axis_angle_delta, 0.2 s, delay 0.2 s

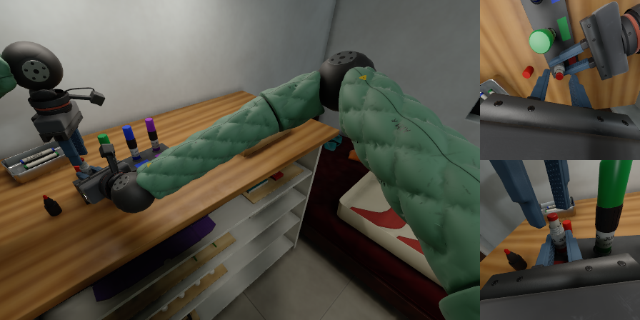R 608 399 57, 52 83 -17, 85 -53 0, 20. L 606 396 115, -1 0 -100, -97 -25 1, 36. Base. Camera 148 4 437, 80 -1 -59, -1 -100 0

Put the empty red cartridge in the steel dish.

right position: 0.0 0.0 0.0; rotation: 0.63 -0.77 0.05 0.1; gripper: 0.1
left position: 0.0 0.0 -1.2; rotation: -0.23 -0.97 -0.11 0.2
base: 0.0 0.0 0.0
